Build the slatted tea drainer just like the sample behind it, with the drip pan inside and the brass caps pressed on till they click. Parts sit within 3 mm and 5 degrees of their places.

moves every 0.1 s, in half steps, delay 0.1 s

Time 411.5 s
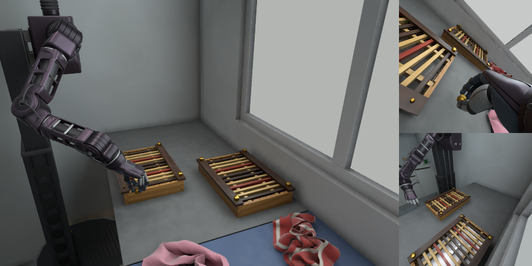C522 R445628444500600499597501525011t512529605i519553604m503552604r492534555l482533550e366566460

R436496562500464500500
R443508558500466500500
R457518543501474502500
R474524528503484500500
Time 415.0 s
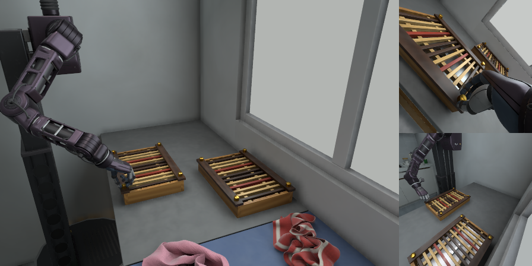C522 R431635458499600498586502551011t512529605i519553604m503552604r492534555l482533550e355566463

Rt500499500i500499500m500499500
Rt500498500i500502500m500502500
Rt500496500i500504500m500504500
Rt500496500i500505500m500505500
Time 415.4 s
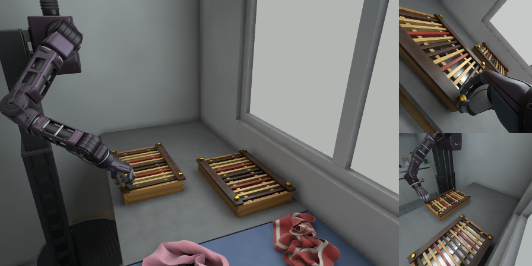C522 R431635458498600498586502551014t512527605i519554605m503553604r492534555l482533550e355566463

hold
R501498504t500495500i500501501m501501501
Ri501499501m502500501
R500496503m502500501
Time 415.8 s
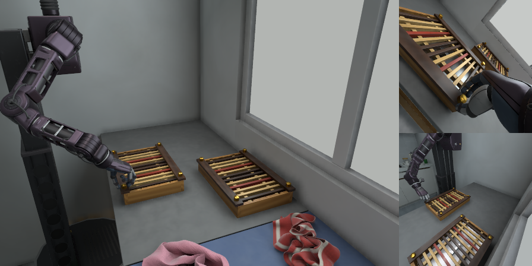C522 R431635458499600498586502551023t512522605i519558605m503557604r492534555l482533550e355566463

R500492503i501500500m501501501
R502486503502500499500
R507478503503500498500
R508478504503500498500m501500500
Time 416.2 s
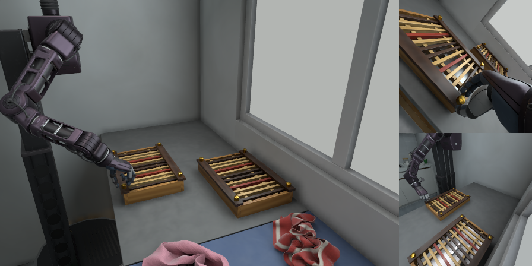C522 R431633458499600499586502551024t512521605i520558605m505558605r492534555l482533550e354565463

hold
hold
hold
Rt501506500i500495500m500495500
hold
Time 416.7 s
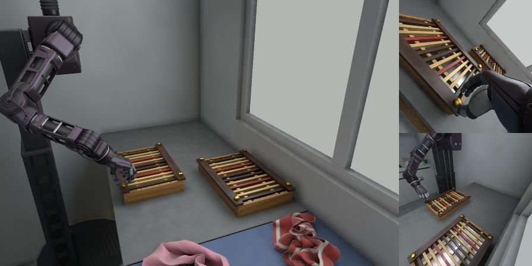C522 R432631458500600500586500551024t512521605i520558605m506558605r492534555l482533550e354565462

Ri500495500m500495500
Rt500505500i500495500m500494500
Rt500505500i500495500m500494500
Rt500505500i500495500m500494500
